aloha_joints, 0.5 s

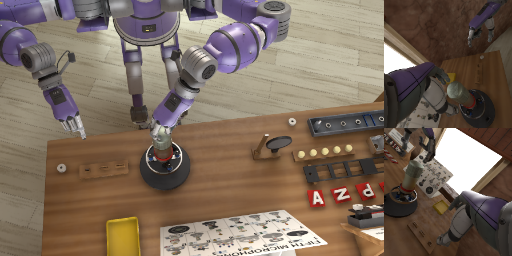R joints 149 85 -108 132 74 -54 35, 467 -251 243, 21 7 -98, 92 32 22, 51, tips 15 2 124, 15 91 126, 6 44 74, -10 41 66. L joints 138 33 -91 95 101 -62 10, 535 7 298, 0 0 -100, -59 80 0, 65, tips 16 -7 124, 24 -86 126, 7 -87 125, -10 -40 66. Torso joints 407. Base. Camera 988 -22 1147, -45 10 -89, 17 99 3
[2.409, 0.579, -1.588, 1.654, 1.767, -1.082, 0.180, 0.68, 0.016, -0.007, 0.124, 0.024, -0.086, 0.126, 0.007, -0.087, 0.125, -0.010, -0.040, 0.066, 2.593, 1.491, -1.887, 2.308, 1.289, -0.949, 0.608, 0.53, 0.015, 0.002, 0.124, 0.015, 0.091, 0.126, 0.006, 0.044, 0.074, -0.010, 0.041, 0.066, 0.407, 0.000, 0.000, 0.000]

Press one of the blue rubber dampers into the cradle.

[2.500, 0.635, -1.659, 1.803, 1.582, -1.125, 0.644, 0.68, 0.016, -0.007, 0.124, 0.024, -0.087, 0.125, 0.007, -0.087, 0.125, -0.010, -0.041, 0.065, 2.593, 1.491, -1.887, 2.308, 1.288, -0.948, 0.608, 0.53, 0.015, 0.002, 0.124, 0.015, 0.092, 0.125, 0.006, 0.044, 0.074, -0.010, 0.041, 0.065, 0.407, 0.000, 0.000, 0.000]
